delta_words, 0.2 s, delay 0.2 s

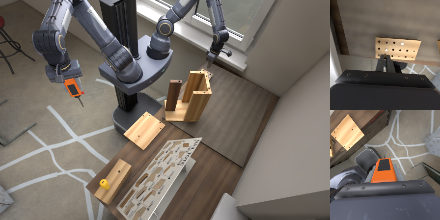R -328 616 479, 0 100 0, -92 0 -38, 42. L 375 834 899, 0 100 1, -57 1 -82, 6. Base. Camera 970, 8 84 53, 100 -9 0

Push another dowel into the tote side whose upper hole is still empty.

R up 1 tipaway 0 close 10 L left 35 up 77 near 69 tipaway 2 tipleft 1 close 6 B500500500
